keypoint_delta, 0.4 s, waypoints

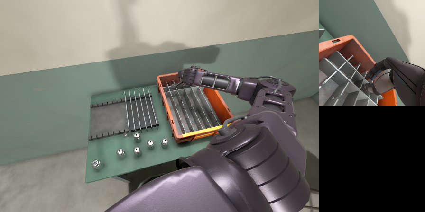R 129 536 520, 17 97 17, -19 -14 97, 14, tips 13 26 105, 20 53 105, 5 53 106, -8 34 56, -18 33 50. Base. Head -33 56. Camera 659, 0 83 56, 100 0 0

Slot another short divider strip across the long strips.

R468463479503499502486499506t500500500i500501500m500500500l500500500 B499500500 E501500
